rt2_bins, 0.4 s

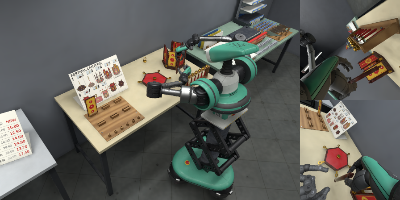R 547 -104 231, -1 1 -100, 80 60 0, 5, tips 16 33 124, 16 60 125, 7 45 65, -10 42 57, -22 42 52. L 481 -78 192, 96 -28 -9, 28 96 1, 42, tips 15 -19 125, 24 -75 126, 7 -75 125, -10 -40 66, -21 -39 59. Base. Camera -528 1133 1323, 54 -47 -69, -64 -77 3

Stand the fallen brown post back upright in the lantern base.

0 146 105 123 128 129 75 255 128 128 128 128 128 128 128 128 128 128 128 128 128 128 128 128 128 128 128 128 128 144 128 128 128 128 128 128 128 128 128 128 128 128 128 128 128 128 128 128
